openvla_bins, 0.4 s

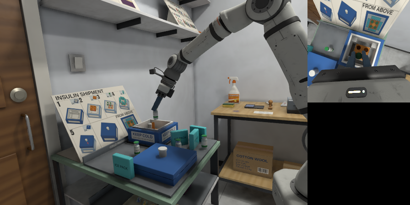R 6 24 857, -43 87 25, 20 -17 96, 19. Camera 333, -7 -98 -17

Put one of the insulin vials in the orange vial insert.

141 160 144 128 128 128 0
